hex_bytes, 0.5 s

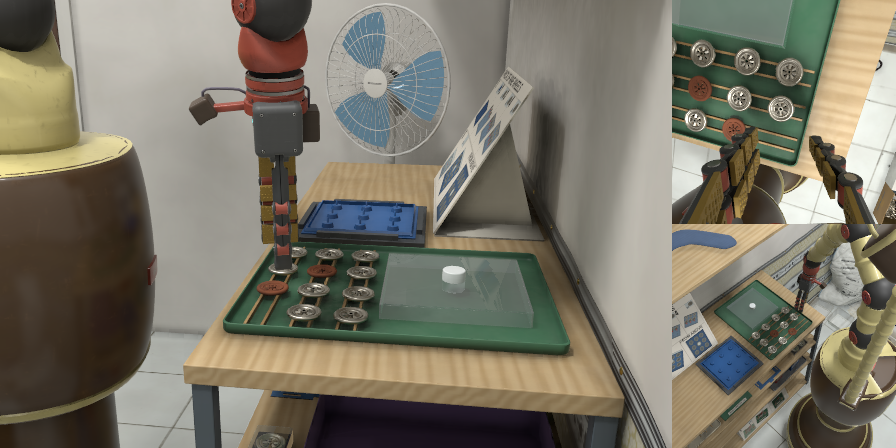R -65 268 793, 0 99 15, 13 15 -98, 57. Camera 388, 0 30 95, 100 0 0

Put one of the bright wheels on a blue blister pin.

8CD76690C6B67833A1918
